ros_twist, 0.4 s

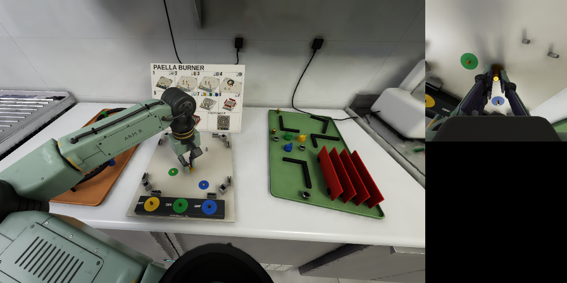R 591 108 40, 0 0 -100, 63 -78 0, 14. Base. Head 3 43. Camera 239 4 488, 73 4 -68, 5 -100 0

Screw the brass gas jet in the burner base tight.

twist: {linear: {x: 0.001, y: 0.000, z: 0.000}, angular: {x: 0.00, y: 0.00, z: -2.00}}
gripper: {position: 0.000}
cmd_vel: {linear: {x: 0.000, y: 0.000}, angular: {z: 0.000}}
head: {pan: 0.00, tilt: 0.00}
